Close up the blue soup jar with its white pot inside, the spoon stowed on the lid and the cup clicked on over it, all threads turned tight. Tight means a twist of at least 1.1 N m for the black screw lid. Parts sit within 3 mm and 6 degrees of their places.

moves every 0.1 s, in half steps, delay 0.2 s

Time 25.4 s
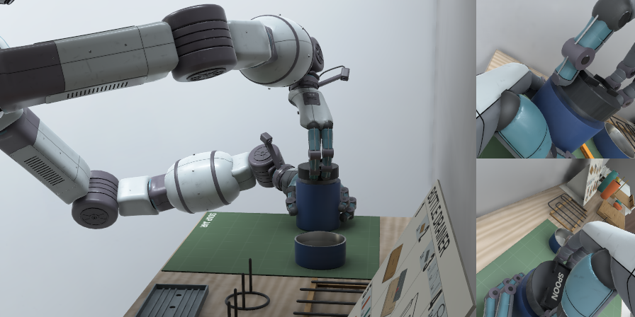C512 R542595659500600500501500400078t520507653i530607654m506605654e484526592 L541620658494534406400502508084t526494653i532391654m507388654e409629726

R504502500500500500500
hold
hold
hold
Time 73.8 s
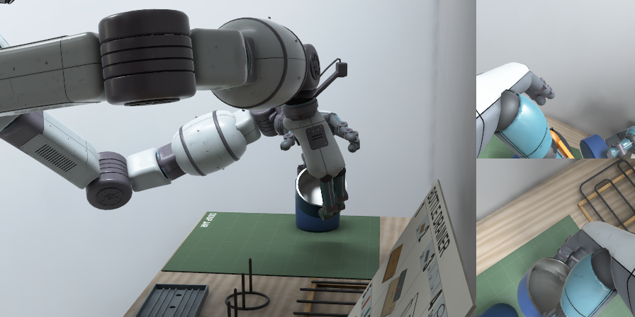C512 R539593616500569573532569435089t521502653i530612654m506611654e472525497 L543584672494526404401507508119t522514652i530370653m506370655e415618733

R504476522540502499500 L500470480496500500500
R502476524540502501500 L500470480
R502478522540502501500 L502472478496498498500
R502480522540502501500t502519500i499487500m500495500 L502474476
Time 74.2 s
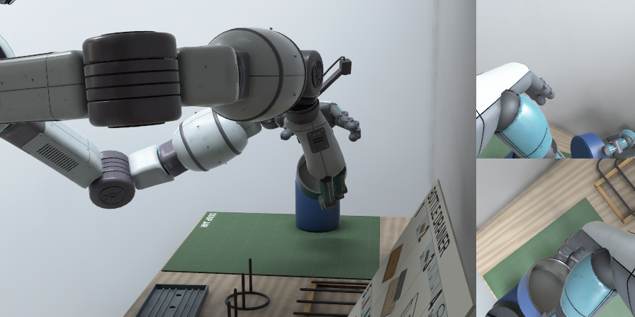C512 R540587620501549587532582453089t521502653i530612654m506611654e469529491 L543579669494524403401507508119t522514652i530370653m506370655e417618732

R502480524540500499500 L500476474496500498500
R502480526540500499500 L498478474
R504480526540502501500 L500484474
R504480528540502501500 L500488476498498498500
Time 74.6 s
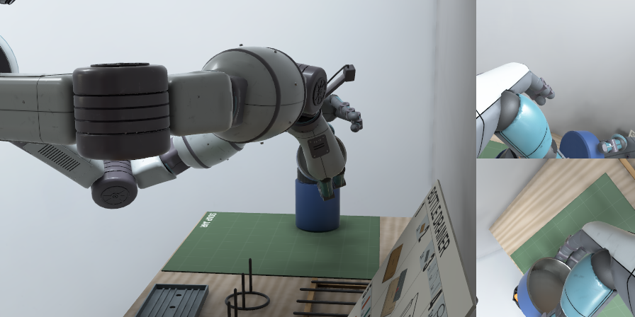C512 R540581626501524597532592477089t522502653i530612654m506611654e466538486 L543573664495522402401509507119t522514652i530370653m506370655e419618731

R502480528540502501500e494546494 L500494478496498498500
R502482528538502499500 L498498478
R502486526534502499500 L500498480
R502492522526502500500 L500500482
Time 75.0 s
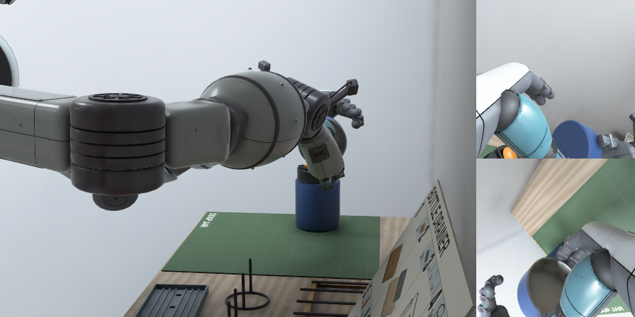C512 R541576631502497600531595502089t522502653i530612654m506611654e464547484 L543571659496520402401510506119t522514652i530370653m506370655e420618729

R500496514516502502500 L500500490
hold
R498500502502500500500
hold
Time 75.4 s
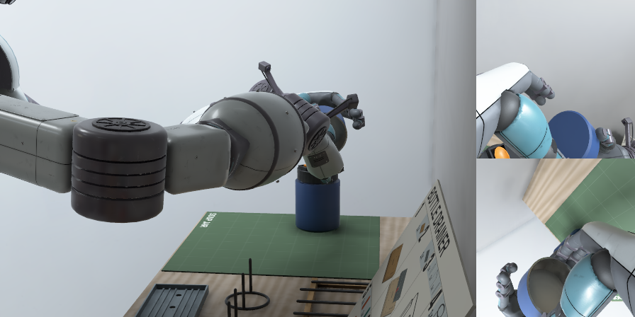C512 R541573635503482598531594517089t522502653i530612654m506611654e464556485 L543571656496520402401510506119t522514652i530370653m506370655e420619728

hold
L498506484t500498500i500505501m500501499
L493512466t500495501i500506501m500505500e498506494
L493512456t500495501e500506490
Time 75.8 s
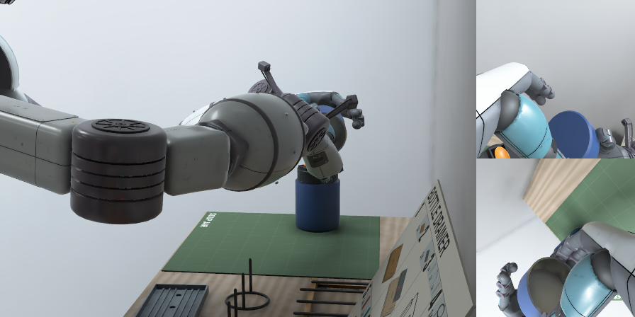C512 R541573635503481598531594517089t522502653i530612654m506611654e464556485 L542571655496520402401510506119t522513652i530371654m506370655e420619728

L497508460t500494502i500503501m500501501e502506490
L497506466t500498501i501500500m500502500
Rt500519501 L500506474i500499500
L500502484i500499500
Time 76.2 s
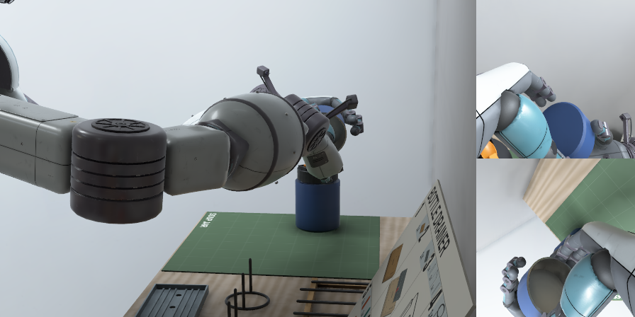C512 R541573635503481598531594517089t522502653i530612654m506611654e464556485 L541573647496520402401510506112t522507654i530377655m506374655e420621726

hold
hold
Li500501500m500502500
Lt500497500i500505500m500505500
Lt500493500i500508500m500508500
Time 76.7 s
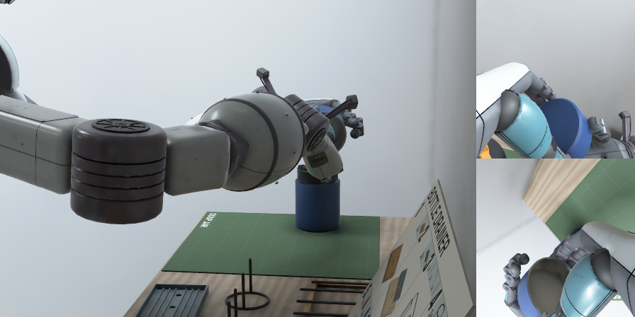C512 R541573635503481598531594517089t522502653i530612654m506611654e464556485 L541574645496520402401510506111t522508654i530376655m506376654e420621725

Lt499490500i500510500m500510500
Lt499491499i500510499m500511500
Lt500491499i500509499m500505500
Lt500503500i500497500m500501500
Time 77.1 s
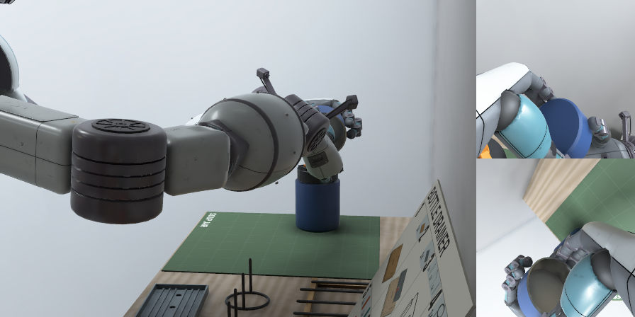C512 R541573635503481598531594517089t522502653i530612654m506611654e464556485 L541574645496520402401510506094t522500654i530385655m506386654e420621725

Lt501487501i500508501m500504500
Lt501471500i499518501m500509499
Lt502458497i499527499m500514499
hold
Lt502459496i499528498m501515498
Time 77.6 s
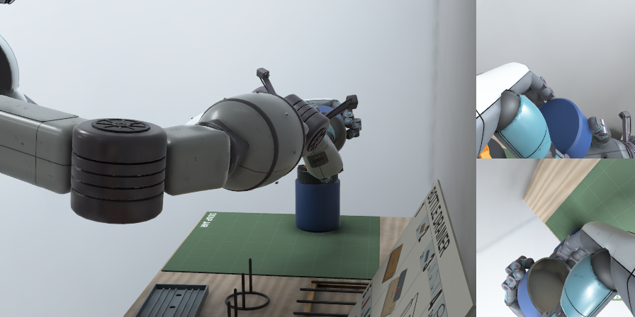C512 R541573635503481598531594517089t521502653i530612654m506611654e464556485 L541574645496520402401510506089t522497654i530387655m506389654e420621725

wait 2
Rt501509501i500493501m500497500 Li499527499
Rt501500500i500499500m500499500
Rt500499500i500501500m500501500
Rm500501500
Rt499500500i500501500m500501500
Rt500499500i500501500m500502500
Rt500495500i500505500m500506500
Rt500493500i500509500m500509500
Rt500495500i500506500m500507500
Rt500499500
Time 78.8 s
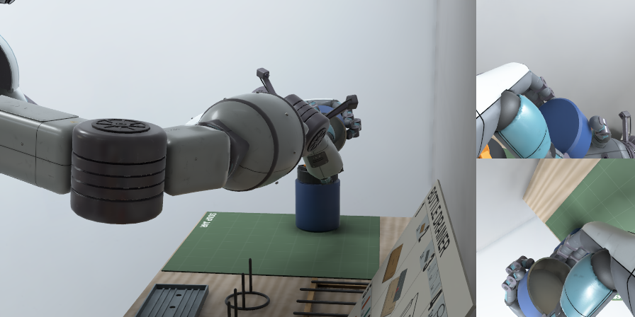C512 R541573635503481598531594517099t521497653i530618654m506616654e464556485 L541574645496520402401510506088t522497654i530388655m506389654e420621725

R500502492t500499500i500501500m500503500
R500504478t500496500i500504500m500505500
R497506464
R497508452
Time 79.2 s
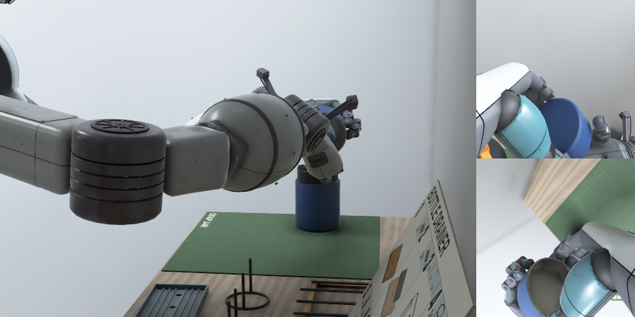C512 R541574634503481598531594517109t521493653i530623654m506623654e464556484 L542574645496520402401510506088t522497654i530388655m506389654e420621725

R497506458 L500498502508500500500
R498502474 L500494508520500500500
R496498492 L500490514530500500500
R494496496 L498492516534498499500
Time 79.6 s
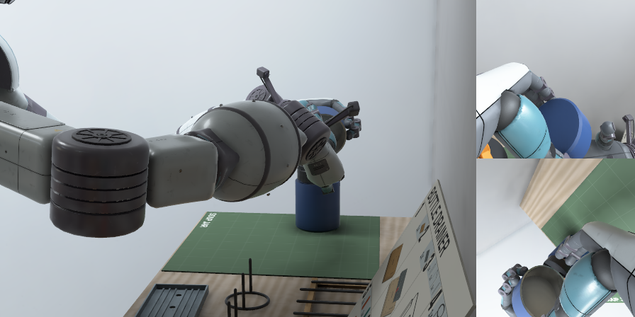C512 R541575625503481598531594517116t521490653i530626654m506626654e458558478 L542574645496526403401510507088t522497654i530388655m506389654e421619727

R494496494 L498492514536498499500
R494496492 L498492514538498499500
R494496492 L500492514538498501500
R492496494 L500494514538498501500
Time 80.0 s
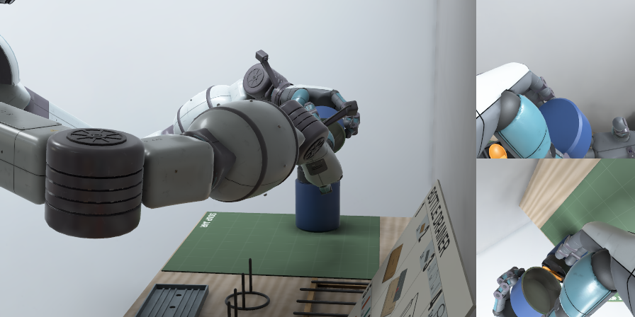C512 R539574624503481598531594517116t521490653i530626654m506626654e457558477 L541573649497549413401508508088t522497654i530388655m506389654e425608735

R492496494 L500496512538498499500
R494496494 L500498514538498499500
R494496492 L498500512538498499500
R494496492 L498500510538498501500
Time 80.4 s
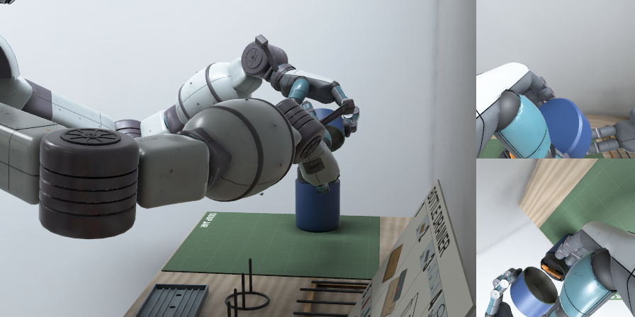C512 R538574623503481598531594517116t521490653i530626654m506626654e456558476 L542573652498567426400506508088t522497654i530388655m506389654e428599739

R494496494 L498504508538498501500
R494496494 L500506508536498499500
R496498494 L500508506536498499500
R496498494 L500510504538498499500
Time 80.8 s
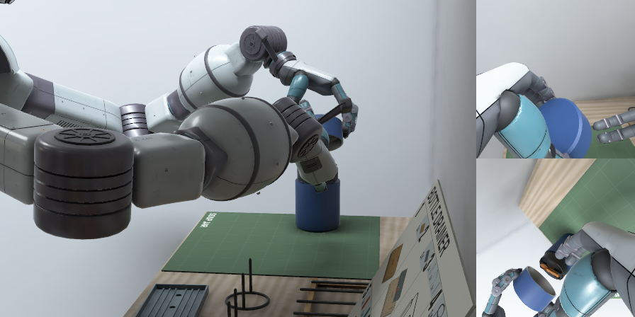C512 R537573622503481598531594517116t521490653i530626654m506626654e455557474 L541575656499586449400503507088t522497654i530388655m506389654e433587741

R496498496 L500510500538498499500
R496496496 L500514498538498501500
R496496496 L498514498538498501500e526460490
R496498496 L498514496538498501500e526462488
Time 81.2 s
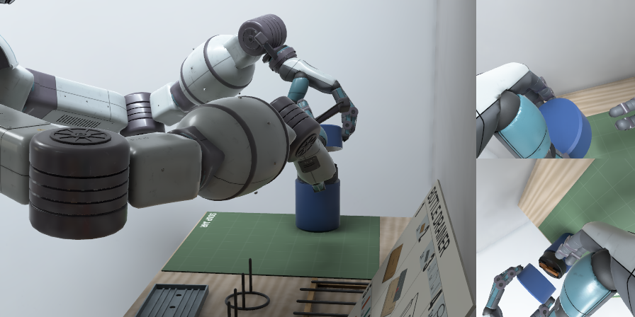C512 R536572621503481598531594517116t521490653i530626654m506626654e454557474 L541577657500595470400502506088t522497654i530388655m506389654e437582740

R496498496 L500512496534498499500e524468486
R496498496 L500512494528500500500
R496498496 L500508498518500500500
R498500498 L500504500508500500500
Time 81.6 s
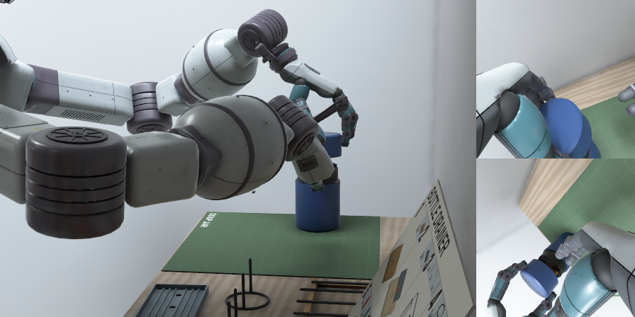C512 R535572620503481598531594517116t521490653i530626654m506626654e453557473 L541581657499600494400500505088t522497654i530388655m506389654e442574738

hold
hold
Lt501459496
L498500504
